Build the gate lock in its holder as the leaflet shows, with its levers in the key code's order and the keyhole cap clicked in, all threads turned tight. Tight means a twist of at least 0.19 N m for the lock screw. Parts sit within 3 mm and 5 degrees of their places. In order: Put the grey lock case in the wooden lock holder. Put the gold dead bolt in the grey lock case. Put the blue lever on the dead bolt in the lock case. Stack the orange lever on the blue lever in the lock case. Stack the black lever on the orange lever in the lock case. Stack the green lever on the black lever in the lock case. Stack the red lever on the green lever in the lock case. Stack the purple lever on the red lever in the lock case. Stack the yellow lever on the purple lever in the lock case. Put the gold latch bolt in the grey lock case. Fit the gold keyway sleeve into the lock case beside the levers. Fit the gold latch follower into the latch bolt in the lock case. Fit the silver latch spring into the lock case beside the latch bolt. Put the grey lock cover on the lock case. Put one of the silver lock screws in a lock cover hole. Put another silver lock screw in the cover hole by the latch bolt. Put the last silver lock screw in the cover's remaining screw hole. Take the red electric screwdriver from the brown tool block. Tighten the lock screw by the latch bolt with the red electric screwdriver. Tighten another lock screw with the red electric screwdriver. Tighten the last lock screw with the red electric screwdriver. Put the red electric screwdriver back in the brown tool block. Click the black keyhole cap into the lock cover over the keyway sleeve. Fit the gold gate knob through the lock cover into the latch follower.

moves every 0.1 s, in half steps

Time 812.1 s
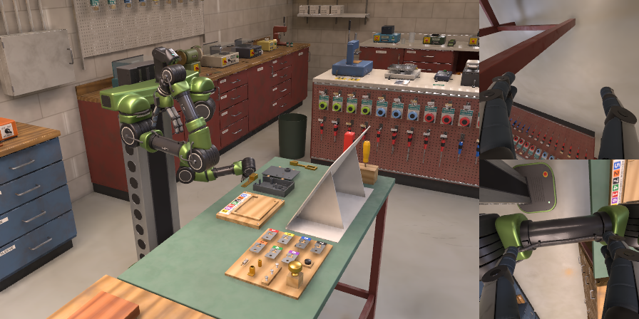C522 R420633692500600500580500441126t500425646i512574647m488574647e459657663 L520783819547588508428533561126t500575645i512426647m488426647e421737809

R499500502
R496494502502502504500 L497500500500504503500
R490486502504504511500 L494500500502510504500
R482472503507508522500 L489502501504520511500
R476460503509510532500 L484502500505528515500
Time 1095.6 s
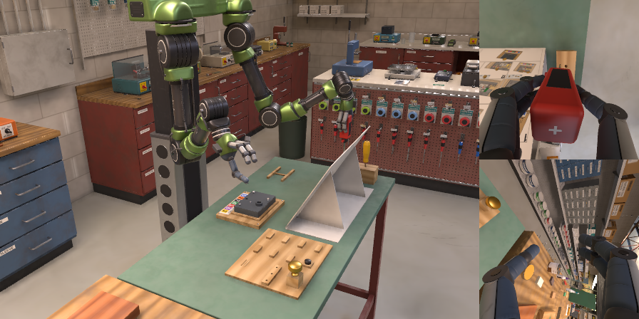C522 R502624554552535422521406471060t500461645i512538646m488538646e443644649 L618654737501600502559498581036t500526644i512473646m488473646e531637738

R470498489482468530500 L383484427508546499500
R472496489482468530500 L380488421507548501500
R477492490481468528500 L381490420507548501500
R480490490481468528500 L383490418506548502500
R481490491481468528500 L383490418503548503500
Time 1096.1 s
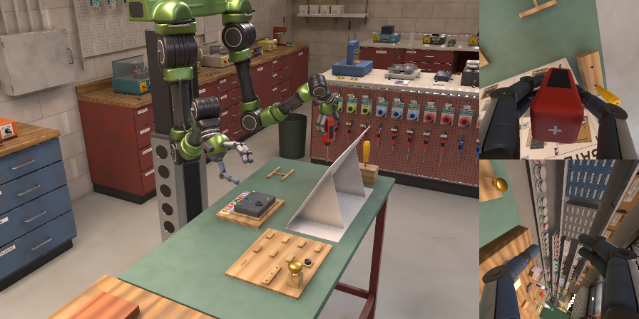C522 R497623552562537431546411493060t500461645i512538646m488538646e444644648 L592652720503600508584493554036t500526644i512473646m488473646e512642739

R484488491479468527500 L384490417502548504500
R484486491478468526500 L384490417500548506500
R487486491479468524500 L384492414498550506500
R487486491479466524500 L385494413498550506500
R488484492477466523500 L388496412495550506500
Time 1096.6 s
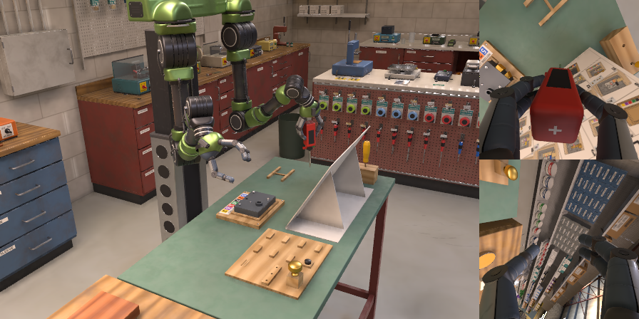C522 R495621550571540441560422519060t500461645i512538646m488538646e445644645 L569650702503600508597495523036t500526644i512473646m488473646e500644744

R488484492477466523500 L391498412495548506500t500474490i500524492m500524492
R489484491479468521500 L392500411493548508500
R491486492481474518500 L392504411493548508500
R493490496488482511500 L395506411493550508500
L396510412495550506500
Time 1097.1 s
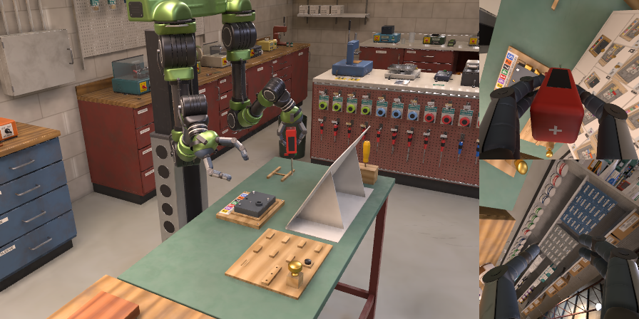C522 R493618548576542450563433540060t500461645i512538646m488538646e445643642 L548651683502600504599499489036t500526644i512473646m488473646e497644747

L396514412493550505500
L396516412493548505500
L398518413495548503500
L404522418496546505500
L425532437497536503500
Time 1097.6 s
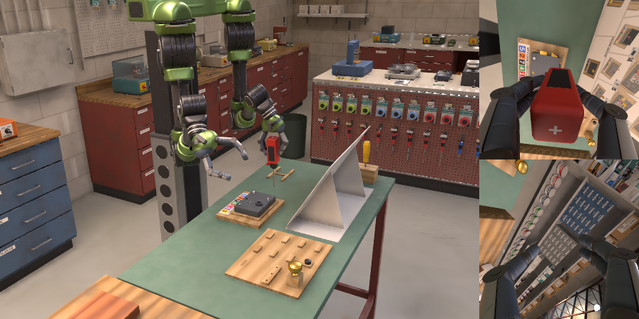C522 R493618548576542451563434540060t500461645i512538646m488538646e445643642 L528655666501600501590500457036t500526644i512473646m488473646e497644746

L451540459497524503500
L475536480
L490526494
L496518499
L499512502
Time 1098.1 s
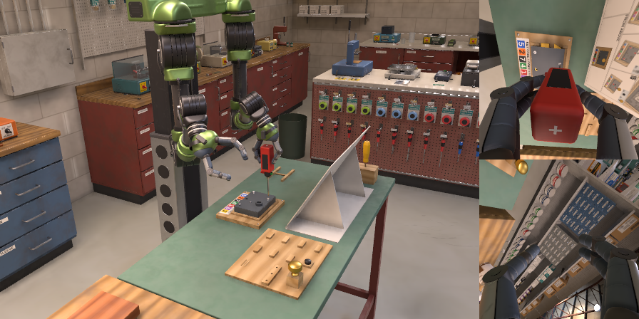C522 R493618548576542451563434540060t500461645i512538646m488538646e445643642 L523661662500600500587500450036t500526644i512473646m488473646e497644747

hold
L499502502
hold
hold
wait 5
R500498506 L499498504
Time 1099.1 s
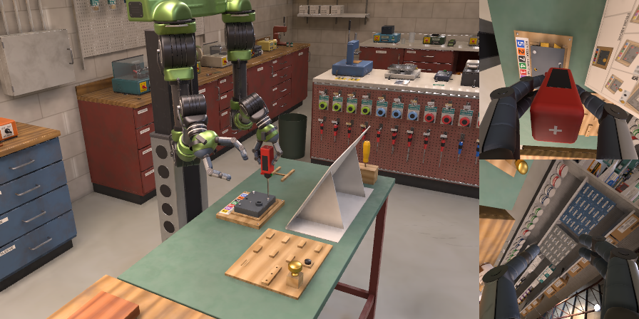C522 R493618548576542451563434540060t500461645i512538646m488538646e445643642 L523662662499600500587500450036t500526644i512473646m488473646e497644748

L499500504
hold
hold
R499498504
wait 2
L497498503
L496500502t500474491i500525491m500524491
hold
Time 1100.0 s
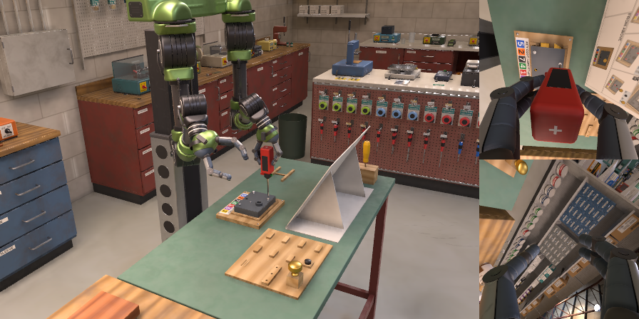C522 R493618549576542451563434540060t500461645i512538646m488538646e445643642 L523663662499600500587500450036t500526644i512473646m488473646e497644748

L497500503
L497502503
L497506503
L499510502
L500510503
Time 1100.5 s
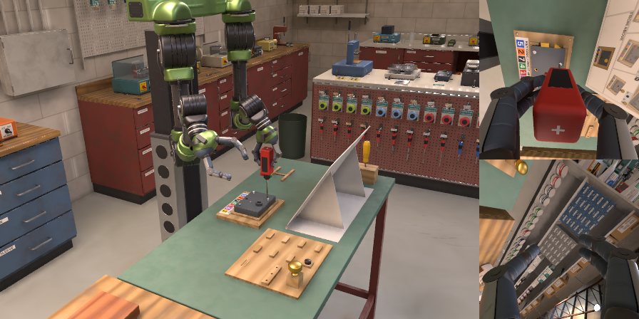C522 R493618549576542451563434540060t500461645i512538646m488538646e445643642 L523664662500600500587500450036t500526645i512474646m488474646e497644749

L500512503
L499514504
L499516504
hold
L499516504
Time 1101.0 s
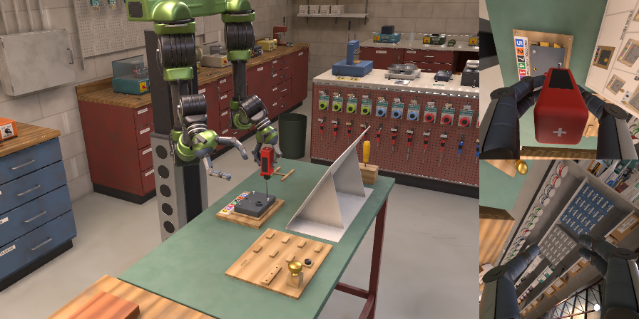C522 R493618549576542451563434540060t500461645i512538646m488538646e445643643 L523664662500600499587500450035t500527645i512474645m488474645e497644749

Lt500471488i500521494m500521494
hold
hold
hold
hold
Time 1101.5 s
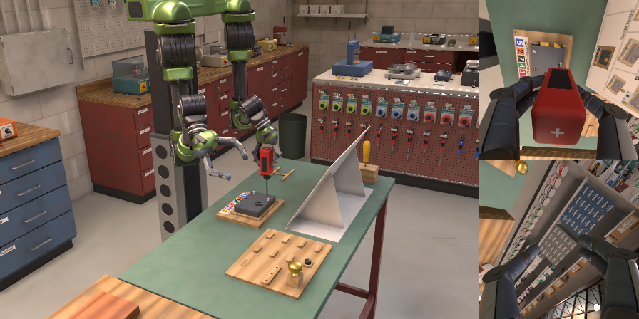C522 R493618549576542451563433540060t500461645i512538646m488538646e445643642 L523664662500600499587500450035t500526644i512473646m488473646e497644749

L500518506
hold
hold
hold
hold
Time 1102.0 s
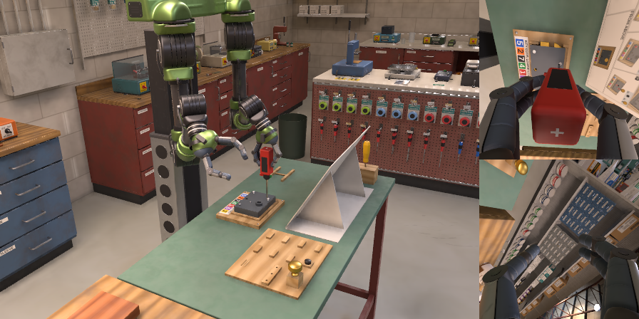C522 R493618549576542451563433540060t500461645i512538646m488538646e445643642 L523664662500600499587500450035t500525644i512473646m488473646e497644749

hold
hold
hold
L502520504
hold
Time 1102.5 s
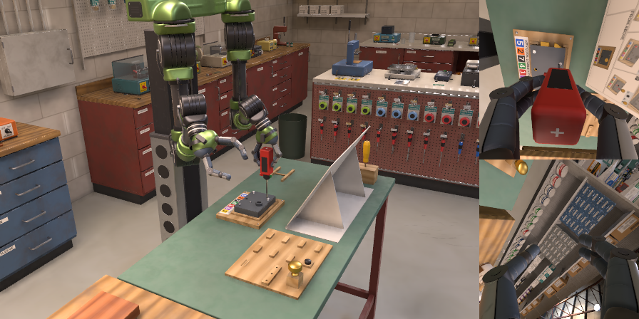C522 R493618549576542451563433540060t500461645i512538646m488538646e445643642 L523664662499600499587500450035t500525644i512473646m488473645e497644749

hold
hold
hold
hold
hold
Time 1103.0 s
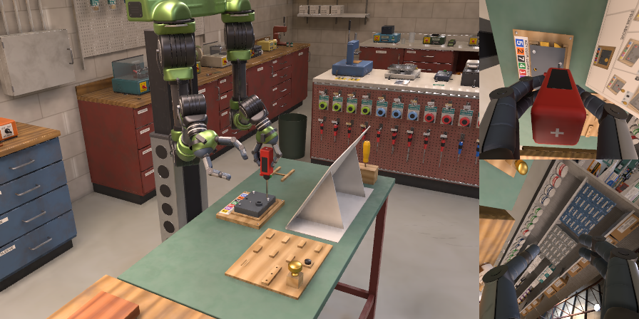C522 R493618549576542451563433540060t500461645i512538646m488538646e445643642 L523664662499600499587500450035t500525644i512473646m488473645e497644749

L499522504
hold
hold
hold
hold
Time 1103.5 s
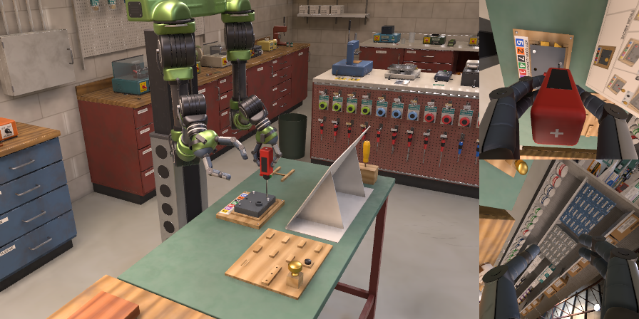C522 R493618549576542451563433540060t500461645i512538646m488538646e445643642 L522664662499600499587500450035t500525644i512473646m488473645e497644749

hold
hold
hold
hold
hold
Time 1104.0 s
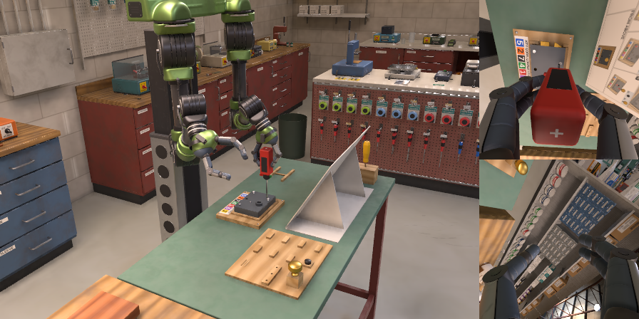C522 R493618549576542451563433540060t500461645i512538646m488538646e445643642 L522664662499600499587500450035t500525644i512473646m488473645e497644749

hold
hold
hold
hold
hold
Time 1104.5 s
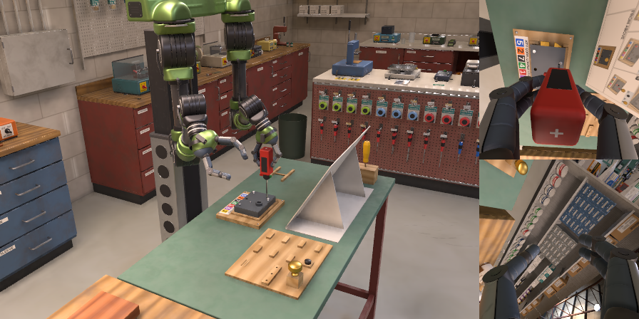C522 R493618549576542451563433540060t500461645i512538646m488538646e445643642 L522664662499600499587500450035t500525644i512473646m488473645e497644749

hold
L502524504
hold
hold
hold
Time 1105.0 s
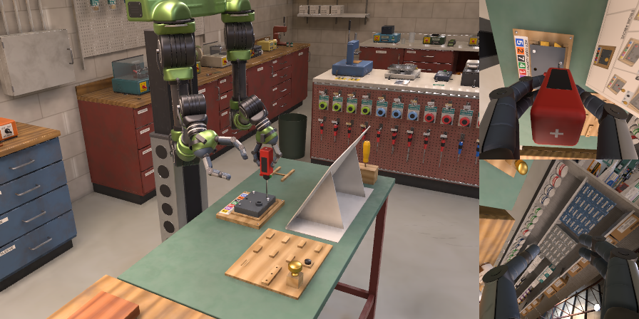C522 R493618549576542451563433540060t500461645i512538646m488538646e445643642 L523664661499600499587500450035t500525644i512473646m488473645e497644749

hold
hold
hold
hold
hold
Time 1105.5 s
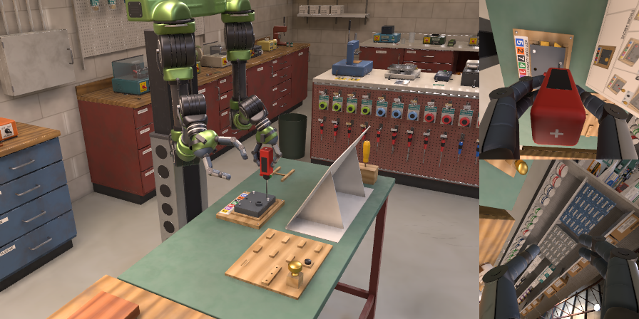C522 R493618549576542451563433540060t500461645i512538646m488538646e445643642 L523664661499600499587500450035t500525644i512473646m488473645e497644749

hold
hold
hold
hold
hold
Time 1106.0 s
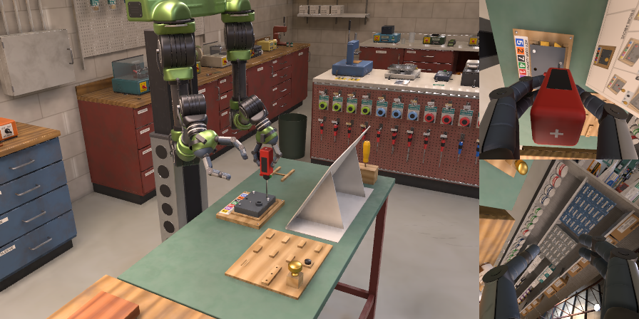C522 R493618549576542451563433540060t500461645i512538646m488538646e445643642 L523664661499600499587500450035t500525644i512473646m488473645e497644749

hold
L502526507
hold
hold
L500526506
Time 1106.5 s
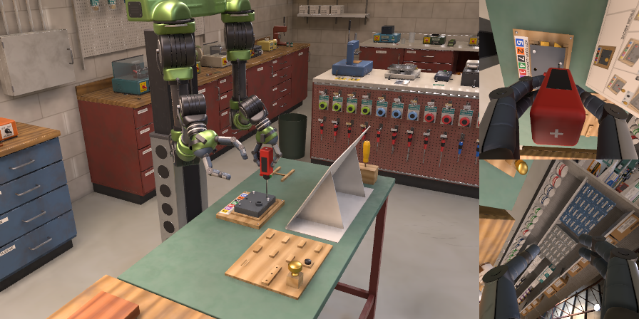C522 R493618549576542451563433540060t500461645i512538646m488538646e445643642 L523664662499600499587500450035t500525644i512472646m488473645e497644749

hold
hold
hold
hold
hold
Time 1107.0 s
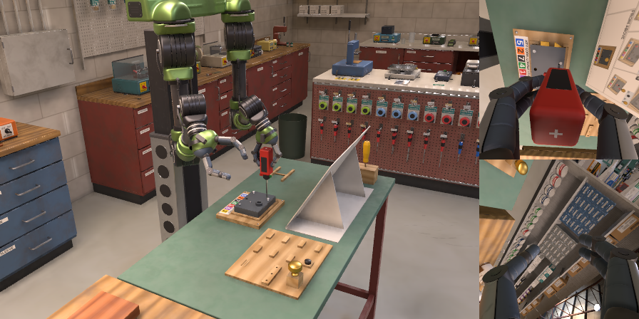C522 R493618549576542451563433540060t500461645i512538646m488538646e445643642 L522664662499600499587500450035t500525644i512472646m488472645e497644749

hold
hold
hold
hold
hold
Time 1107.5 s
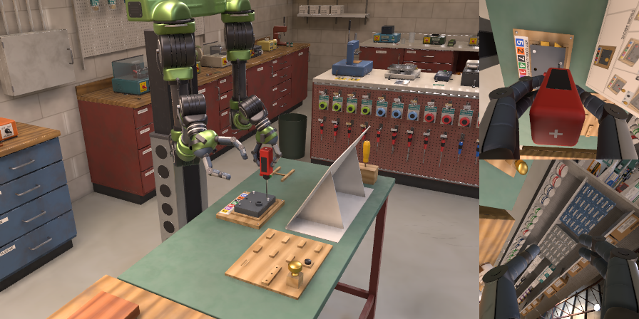C522 R493618549576542451563433540060t500461645i512538646m488538646e445643642 L522664662499600499587500450035t500525644i512472646m488472645e497644749

hold
hold
hold
hold
hold
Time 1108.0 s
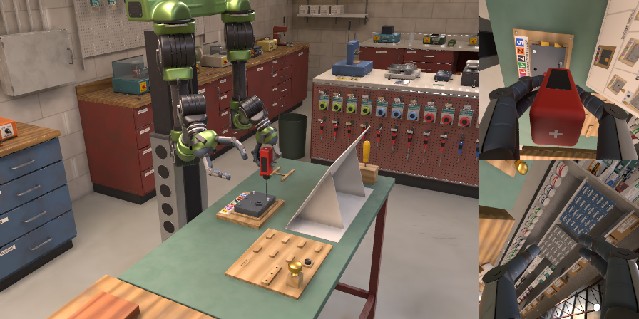C522 R493618549576542451563433540060t500461645i512538646m488538646e445643642 L522664662499600499587500450035t500525644i512472646m488472645e497644749

hold
hold
hold
hold
hold
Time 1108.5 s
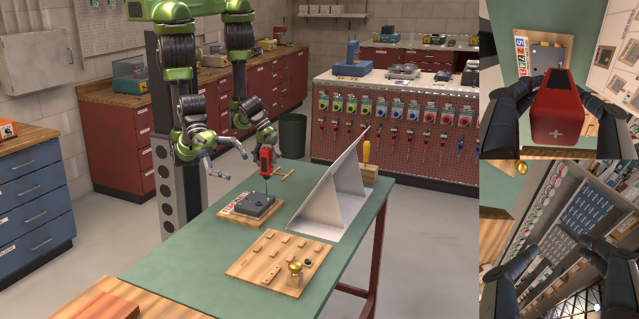C522 R493618549576542451563433540060t500461645i512538646m488538646e445643642 L522664662499600499587500450035t500525644i512472646m488472645e497644749

hold
hold
hold
hold
hold
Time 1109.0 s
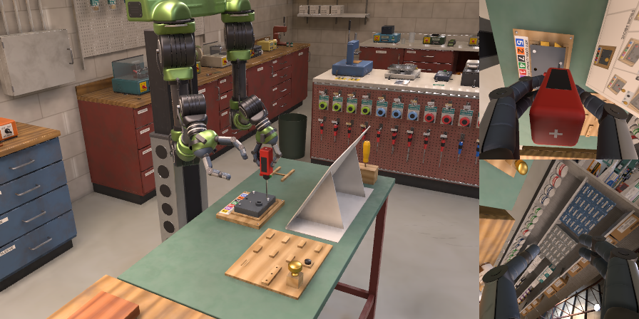C522 R493618549576542451563433540060t500461645i512538646m488538646e445643642 L522664662499600499587500450035t500525644i512472646m488472645e497644749

hold
hold
hold
hold
hold
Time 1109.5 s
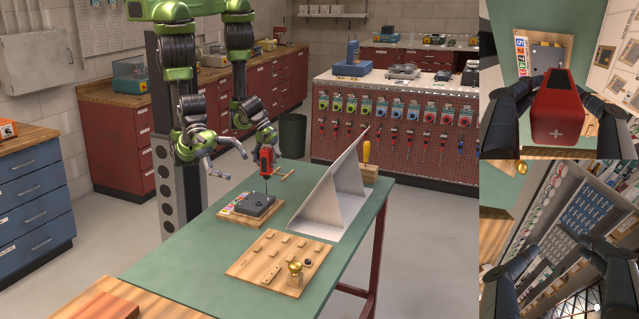C522 R493618549576542451563433540060t500461645i512538646m488538646e445643642 L522664662499600499587500450035t500525644i512472646m488472645e497644749

hold
L502520504
L502512504
L502504504
L502498504
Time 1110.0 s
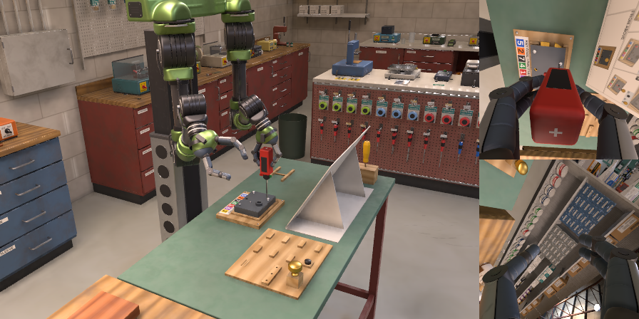C522 R493618549576542451563433540060t500461645i512538646m488538646e445644642 L523664662499600499587500450035t500525644i512472646m488472646e497644749

L502492504
L500486503
hold
hold
hold
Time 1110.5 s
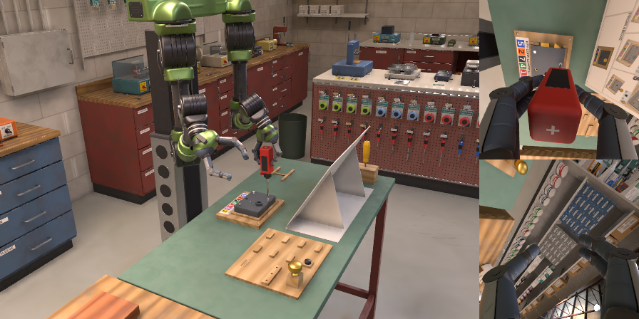C522 R493618548576542451563434540060t500461645i512538646m488538646e445644642 L523663662499600500587500450036t500525644i512472646m488472646e497644748

hold
Li500524492m500524492
hold
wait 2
L499500504
L499502504
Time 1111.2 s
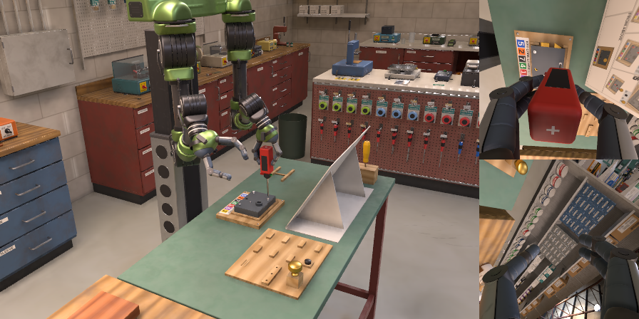C522 R493618549576542451563434540060t500461645i512538646m488538646e445643642 L523663662499600500587500450036t500525644i512472646m488472646e497644748

L499502504
L499502504
L500502503
L499502502
L499502502
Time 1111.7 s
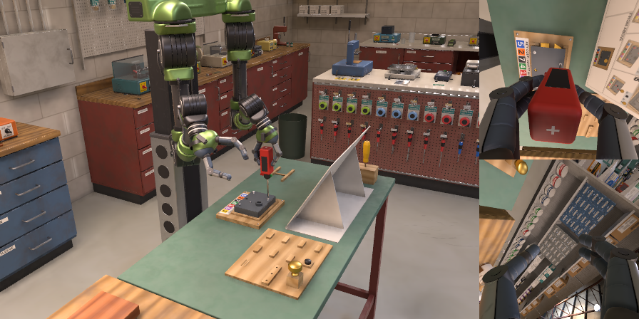C522 R493618549576542451563434540060t500461645i512538646m488538646e445643642 L523664662499600500587500450036t500525644i512472646m488472646e497644749

L497502503
L497502503
hold
L500500503
hold
